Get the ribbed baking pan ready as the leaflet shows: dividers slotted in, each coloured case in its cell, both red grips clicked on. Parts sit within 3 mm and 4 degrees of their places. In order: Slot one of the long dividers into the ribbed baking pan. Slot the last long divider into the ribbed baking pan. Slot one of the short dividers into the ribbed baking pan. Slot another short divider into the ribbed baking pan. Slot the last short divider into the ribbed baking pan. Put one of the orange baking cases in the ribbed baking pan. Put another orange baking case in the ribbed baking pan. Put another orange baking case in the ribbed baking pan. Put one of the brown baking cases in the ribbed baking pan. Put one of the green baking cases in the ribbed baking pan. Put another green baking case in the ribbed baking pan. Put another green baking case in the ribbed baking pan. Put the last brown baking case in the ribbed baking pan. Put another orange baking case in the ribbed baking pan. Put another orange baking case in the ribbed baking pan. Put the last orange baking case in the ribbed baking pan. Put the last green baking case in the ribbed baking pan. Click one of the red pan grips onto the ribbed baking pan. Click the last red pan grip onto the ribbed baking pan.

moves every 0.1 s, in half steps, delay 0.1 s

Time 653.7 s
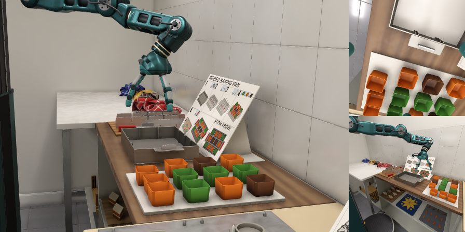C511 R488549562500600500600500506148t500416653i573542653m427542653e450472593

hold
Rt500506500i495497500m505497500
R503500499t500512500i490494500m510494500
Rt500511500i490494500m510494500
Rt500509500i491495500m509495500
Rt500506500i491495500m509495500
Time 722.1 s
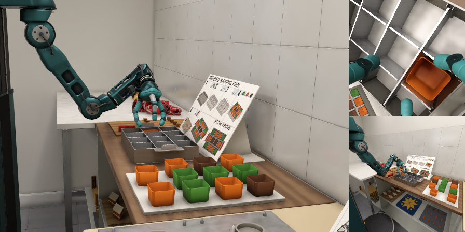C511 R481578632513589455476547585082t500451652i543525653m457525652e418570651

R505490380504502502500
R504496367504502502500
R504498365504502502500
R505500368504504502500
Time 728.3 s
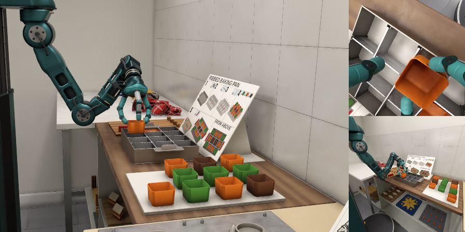C511 R468574611510592463475539589068t500458652i537521652m463521652e412575640

R500548500m503498500
R500538500
R502522501
hold
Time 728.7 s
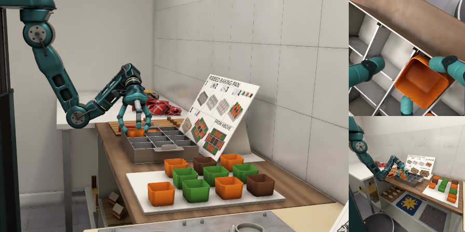C511 R468582611510592462475539589068t500458652i537521652m463521653e407577639

hold
hold
Rt500494500i503502500m497502499
Rt500493500i505503500m495503499
Ri506503500m494504499
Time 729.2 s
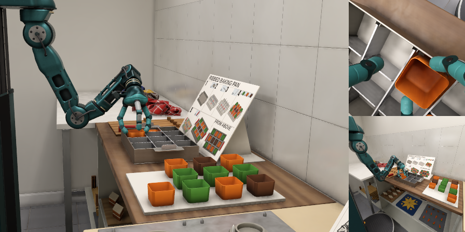C511 R469582611510592463475539589075t500453652i539523652m461522652e407577639

Rm496502500
Ri502501500m498501501
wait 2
R500498500
R500494500
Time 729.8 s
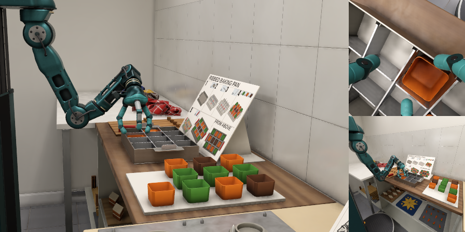C511 R469582611510592463475539589082t500451652i543525652m457525653e407577639

R500492500
R503484493
R509472478
R523470451503500499500
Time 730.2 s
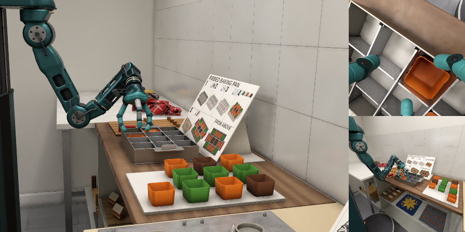C511 R469578609510592463475539589082t500451652i543525652m457525653e410576639

R540480419504500500500
R550490395506500502500
R557496385506498502500
R558498383504498500500
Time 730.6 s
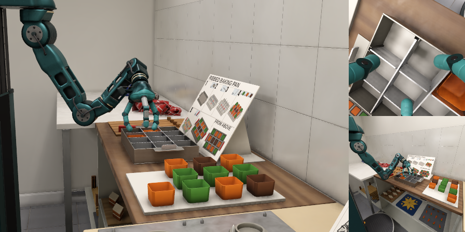C511 R479576590509594466474535590082t500451652i543525652m457525653e419571629

R558500383504498500500
R557500385504500500500
R557500385504500500500
R557500385504498500500
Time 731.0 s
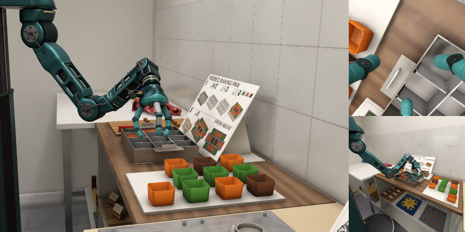C511 R489576569509595470474532591082t500451652i543525652m457525653e426565619

R558500383504498500500
R556502387504498500500
R554504392504500500500
R546506411504500500500
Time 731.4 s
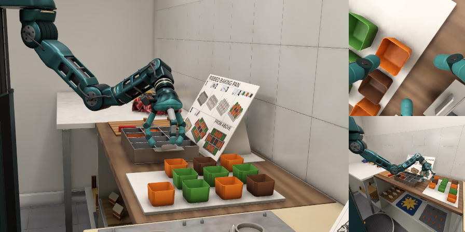C511 R500576545508596474472527592082t500451652i543525652m457525653e435552605

R535508432
R523508460501498498500
hold
hold
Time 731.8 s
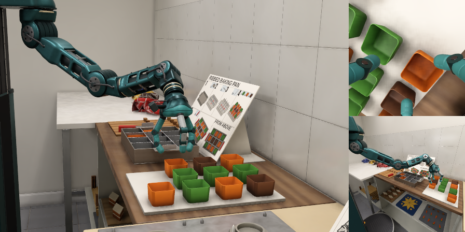C511 R506577533508597476472525593082t500451652i543525652m457525653e441538595

hold
R500500500
R500504500
R500522500
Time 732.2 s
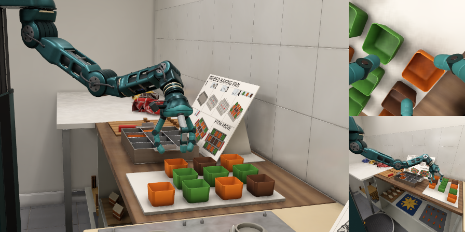C511 R506578533508597475472526592082t500451652i543525652m457525653e440538596

R500542500499502502500
R498548499
R500540500
R500524500
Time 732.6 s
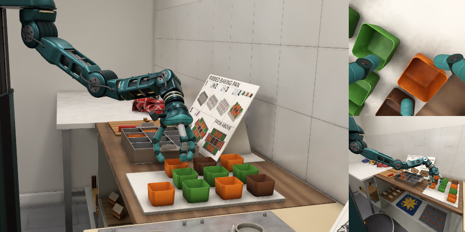C511 R506586533507597475473526593082t500451652i543525652m457525653e440539596

hold
hold
hold
hold
Rt500503501i498499500m502499500
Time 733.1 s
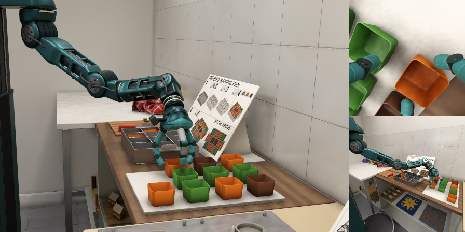C511 R506587533507597475473526593082t500451652i543525652m457525653e440539596

Rt500505501i496498500m504497500
Rt500505500
Rt500504500i496498500m504497500
Rt500503499m503498499
Rt500507498i491495498m509495498
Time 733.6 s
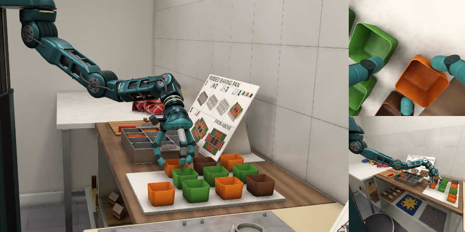C511 R506587533507597475473526593071t500457653i539522652m462522653e440539596

R500496500t500502500i498499500m502499500
R500474500t500499501m500500501
R498448504t500497501
R494430524
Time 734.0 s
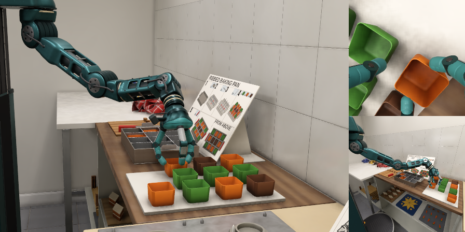C511 R506585533507597475473526593068t500460652i537522652m463521653e440539596

R491430548498500499500
R483446582
R477466607498500499500m501499499
R472486623496502500500
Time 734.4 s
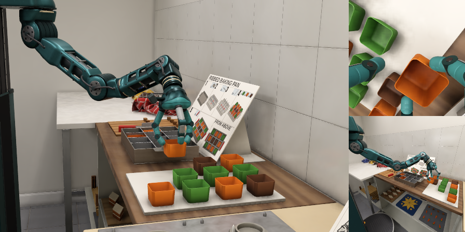C511 R504572541508596474473527592069t500458652i537522653m462522653e440544601

R473498625496502500500i498499500m502499499
R474506619
R477512607497500501500
R482518584
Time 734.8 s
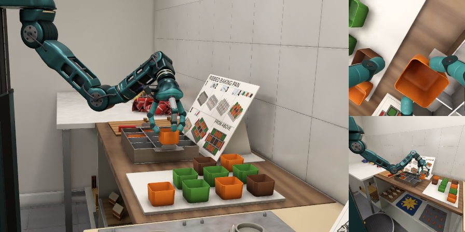C511 R498570569509595471474530592068t500458652i537521653m463521652e435557618

R489520558
R495512528
Rm502499500
Ri498499500
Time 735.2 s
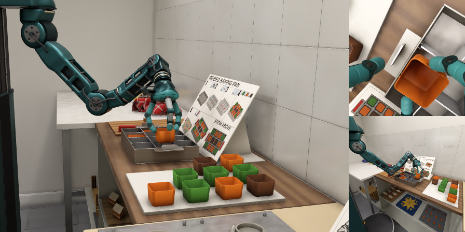C511 R496573580508595470473531591068t500458652i537521653m463521652e433560623

hold
hold
R500522500i497499499
R500542500
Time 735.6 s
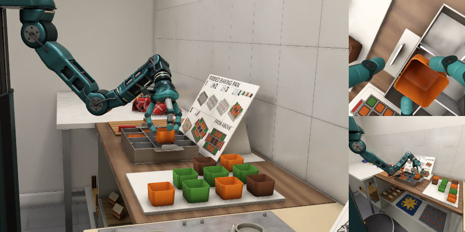C511 R497573579508595470473531591068t500458652i537521653m463521652e432561623

R498550499
R501538498
R500522500
hold
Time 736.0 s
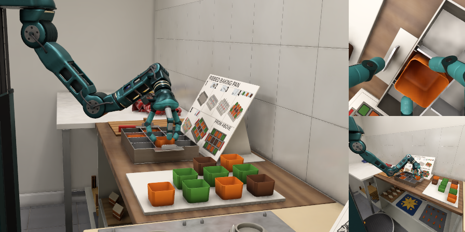C511 R496582579508595470473531591068t500458652i537521652m463521652e429563623

Rm503498500
R500500500
Rt500497500i501500500m501500500
Rt500493500i505503500m496503500
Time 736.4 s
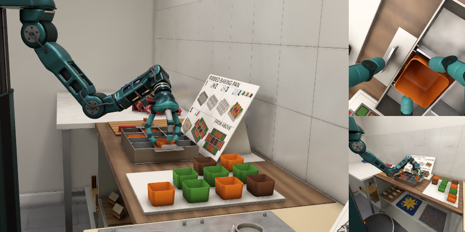C511 R497583579508595470473531591068t500458652i537521652m463521653e429563623

Ri506503500m494503500
Ri505503500
hold
hold
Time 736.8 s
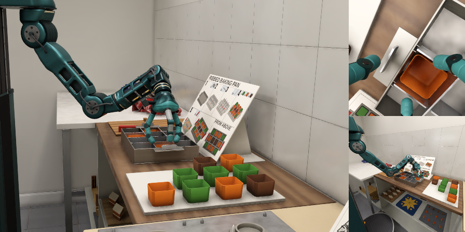C511 R497583579508595470473531591081t500451652i543525652m458524653e429563623

hold
R500498500
R500496500
R500492500
R497488501
R489476506501498498500
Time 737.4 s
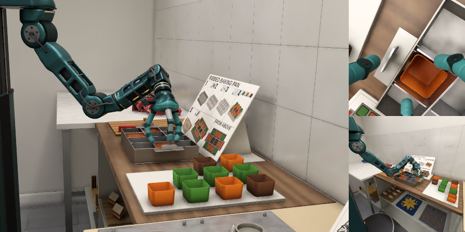C511 R496582579508595470473531591082t500451652i543525652m458524653e430563623

R476462511503494499500
R453446519504490502500
R435432525504486502500
R429428529504484502500
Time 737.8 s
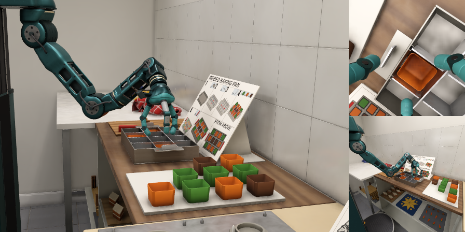C511 R490573582510596472469529590082t500451652i543525652m458524653e428565623

R434430529505482504500
R444448524505486504500
R460466518503490503500
R478486510
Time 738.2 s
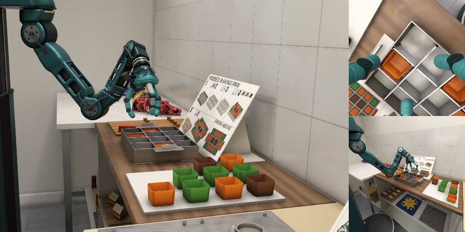C511 R477560588512596476459527587082t500451652i543525652m458524653e428565623

hold
hold
hold
R508506527506490502500t500503500i498499500m502499500
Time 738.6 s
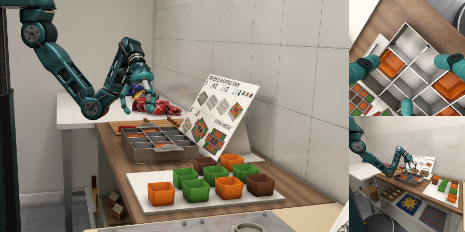C511 R475559589511596476458526587082t500451652i543525652m458524653e428565624

R516512561509478504500t500505500i496498500m504497500
R521524595512466507500t500505500
R520536617515458511500t500505500i496498500m504497500
R516548628516456513500t500505500i496498500m505497500
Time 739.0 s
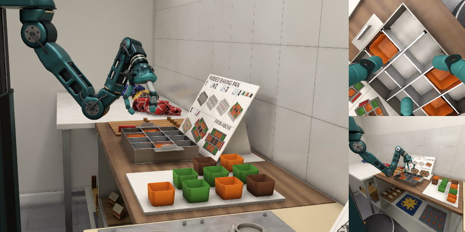C511 R479563603511598485442519579073t500456652i540523652m461522653e427566630

R509554628514456512500t500505500i496498500m505497500
R502558620514456514500t500505500i496498500m505497500
R496562609512460514500t500505500i496498500m505497500
R493558579509470510500t500505500i496498500m505497500
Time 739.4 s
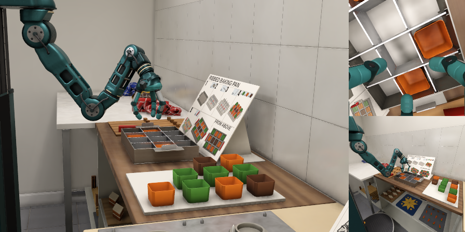C511 R480574629503600497419505558062t500462652i536521652m467519653e422569638

R494550550507482505500t500505500i496498500m505497500
R498530521504492502500t500505500i496498500m505497500
Rt500505500i496498500m505497500
R500500500t500505500i496498500m505497500
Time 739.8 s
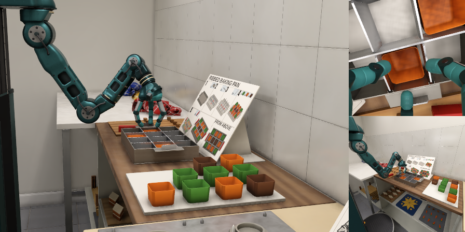C511 R479583638500600500413500549051t500468652i532518652m472516653e418572640

Rt500505500i496498500m505497500
Rt500505500i496498500m505497500
Rt500505500i496498500m505497500
Rt500505500i496498500m505497500
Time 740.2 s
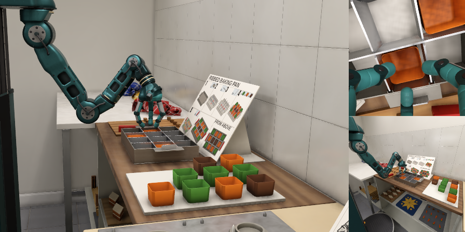C511 R479583638500600500413500549037t500475652i527515652m478512653e418572640

Rt500505500i496498500m505497500
Rt500505500i496498500m505497500
Rt500505500i496498500m505497499
Rt500505500i496498500m505497499
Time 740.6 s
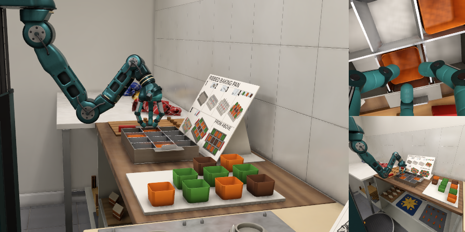C511 R479583638500600500413500549025t500481652i522513652m484509653e418572640

Rt500505500i496498500m505497500
Rt500505500i496498500
Rt500505500i496498500m504498500
Ri496498500
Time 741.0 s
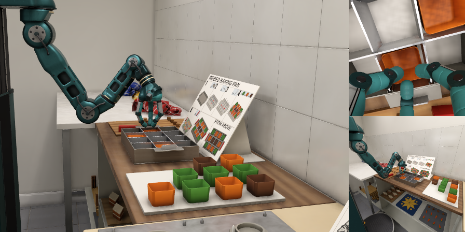C511 R479583638500600500413500549013t500488652i518510652m489506653e418572640

Ri496498500
Ri496497500
Ri496497500
Ri495497500
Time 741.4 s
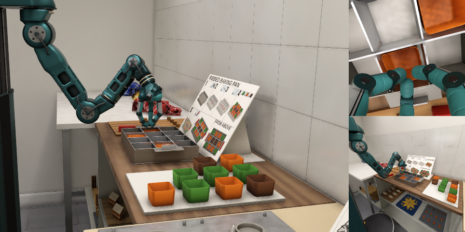C511 R479583638500600500413500549007t500490652i513508653m492505652e418572640

Rt500501499i498499499m502499499
Rt500499500i497498500m500500501
Rt500499500m499500500
hold
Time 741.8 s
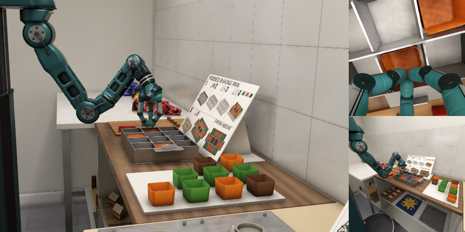C511 R479583638500600500413500549004t500490652i509505653m492505653e418572640

R500502500
R500514500t500501500
R500528500
R500534500
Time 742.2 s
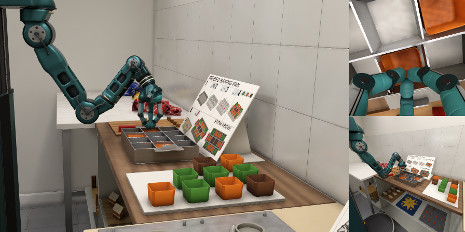C511 R479585638500600500413500549003t500490652i508505653m491505652e416573639

R500530500
R499520502
R498508506
R497502507
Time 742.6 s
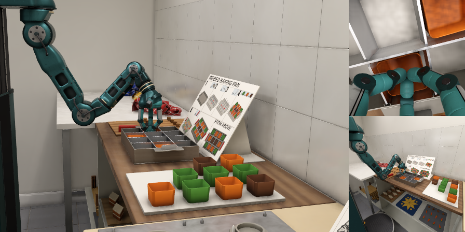C511 R479590639500600500413500549003t500490652i508505653m491505652e413574639

R500500506
R498500504
hold
R501498498
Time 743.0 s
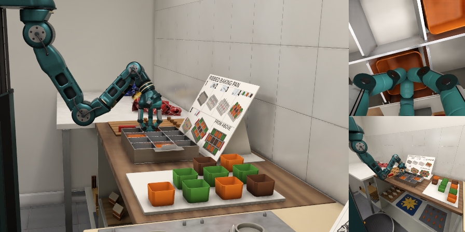C511 R479590640500600500413500549002t500490652i508505653m492505652e413574640

R502496494
R502488494
R500478496
R501470498
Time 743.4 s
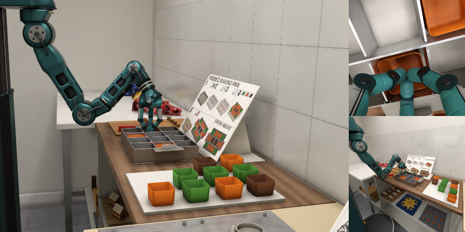C511 R479588639500600500413500549003t500490652i508505653m491505652e414574639

R500468500
R499478502
hold
R500498500
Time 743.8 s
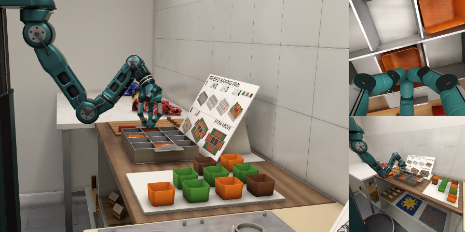C511 R479583639500600500413500549003t500490652i508505653m491505652e417572640

hold
R501498498t500498500i502501500m499501500
R510486482502504501500t500493500i506504500m494503500
R521466461503510497500
R537462427507518494500
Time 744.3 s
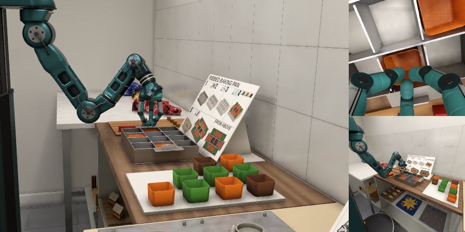C511 R480581637500600501414500550010t500486652i511507652m489507652e419571639

R551470398508526490500
R562484378511530489500
R564494373510532487500
R564500373508532486500
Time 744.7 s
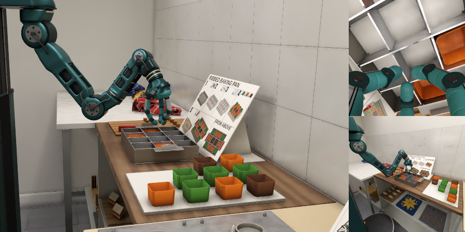C511 R493576612509599508426501567016t500484652i514508653m486508652e428565626

R563500375509532484500
R563500375507532483500
R564500373507532483500
R564502373504532484500
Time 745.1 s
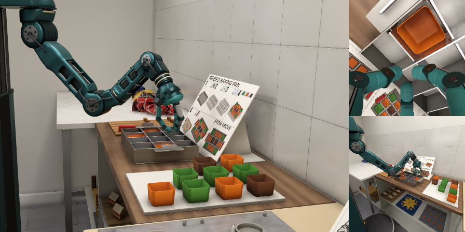C511 R506576586521597510444503583016t500484652i514508653m486508652e433558613

R564502373504532484500
R564508377502532484500
R561512385501530483500
R548520407500524485500
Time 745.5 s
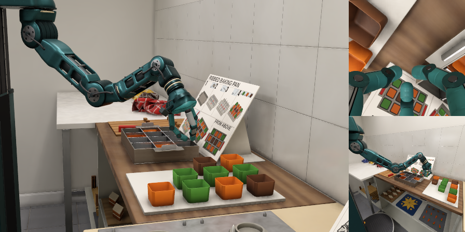C511 R518577563531595508461504592016t500484652i514508653m486508652e437549603

R534524434500516489500
R520520467499510493500
hold
hold
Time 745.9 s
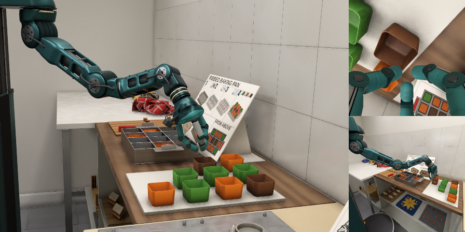C511 R524580551538593505472506596016t500484652i514508653m486508652e440540597

R501500503
hold
R500518500
R501540503
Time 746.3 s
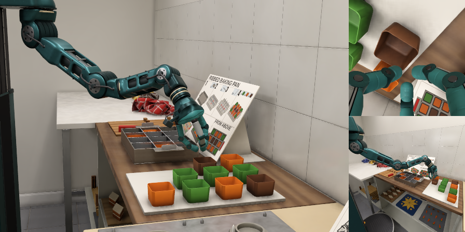C511 R524581551538592504472507596016t500484652i514508653m486508652e440540597

R501548503
R499542502
R500526500
hold
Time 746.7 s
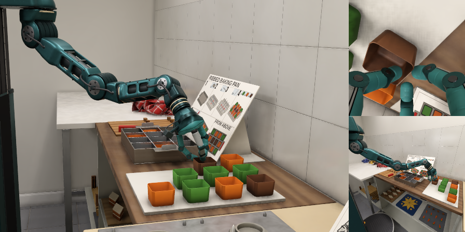C511 R524590552538592505472507596016t500484652i514508653m486508652e439542598

R500500500
hold
Rt500501500i498499500m501500500
Rt500505500i495497500m504498500
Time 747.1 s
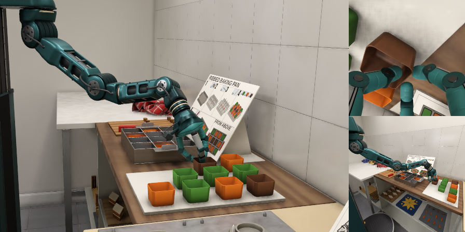C511 R524590551538592505472507596016t500484652i514508653m486508652e439542598

hold
Rt500505500i495497499m504498500
Rt500505500i495497499m504498500
Rt500499500i499499500m504498500
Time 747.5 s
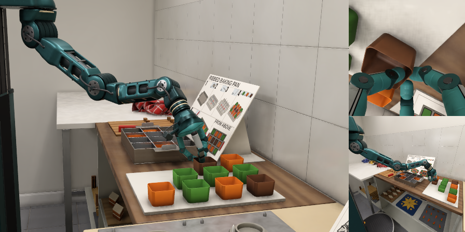C511 R524590551538592505472507596006t500489653i509505653m489506653e439542598

Rt500499500m505497500
Rm505497499
Rt500503499i497498499m502499499
Rt500507497i492495496m506496496
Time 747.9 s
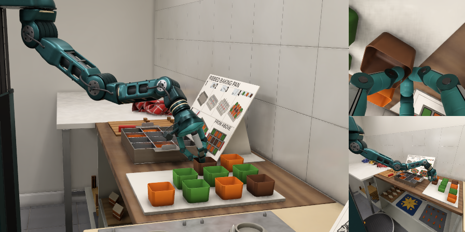C511 R524590552538592505472507596005t500487653i509505653m493504653e439542598

Rt500511494i488493492m511494492
Rt500512494i487492492m514492491
R500498500i488493492
R500476500m512493492
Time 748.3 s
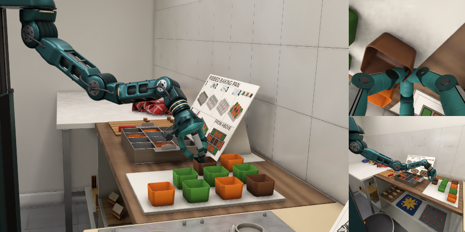C511 R524590551538592505472507596001t500489652i506504652m494504652e439542598

R499448502
R485426524
R467418553
R446436583
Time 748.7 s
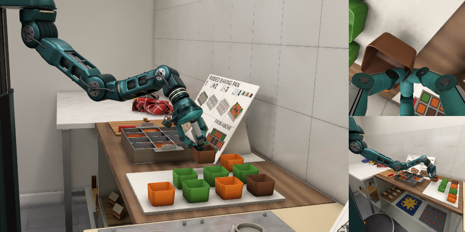C511 R522579554538592504472507596000t500489652i506504652m494504652e439543598

R433458602
R427482612501500503500
R429494613
R427502612
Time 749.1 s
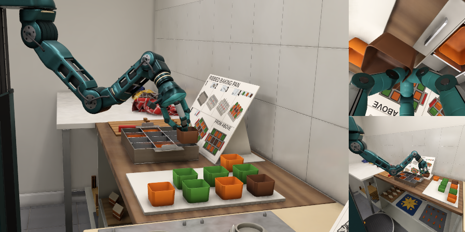C511 R507571578538592504472508596000t500489652i506504652m494504652e431559611

R426504614
R428506611501502503500
R432510606
R446516583
